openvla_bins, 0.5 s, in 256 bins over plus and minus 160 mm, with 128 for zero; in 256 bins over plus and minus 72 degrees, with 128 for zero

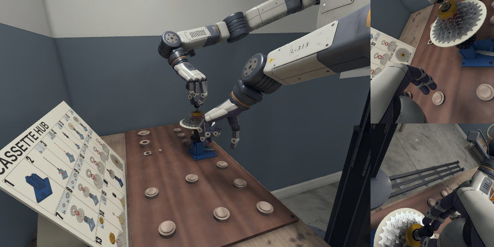R 41 -80 694, 6 94 33, 74 18 -65, 14, tips 14 30 125, 24 60 126, 6 59 125, -10 40 66, -22 39 59. L 101 54 560, 5 94 34, 85 14 -51, 61, tips 15 -8 124, 24 -85 125, 6 -85 125, -10 -40 66, -21 -39 60. Base. Camera 1210, -5 -94 -34

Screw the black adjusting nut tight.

128 128 128 132 208 158 0 129 134 127 128 126 127 128 127 128 128 127 126 129 128 126 128 128 128 128 128 128 164 128 128 128 128 128 128 128 128 128 128 128 128 128 128 128 128 128 128
